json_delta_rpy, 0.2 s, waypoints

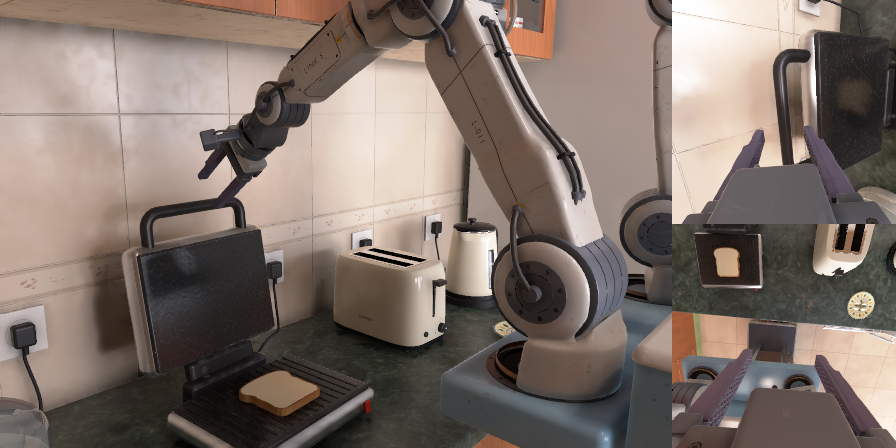R 545 -103 1464, 0 0 -100, 0 -100 0, 80. L 903 182 1305, 81 0 -59, -59 -5 -81, 50. Camera 67 736 1439, 68 -71 -20, -72 -69 0

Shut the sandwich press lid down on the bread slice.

{"right": {"position": {"x": 0.0, "y": 0.0, "z": 0.1}}, "left": {"position": {"x": 0.8, "y": 0.0, "z": -1.3}}}
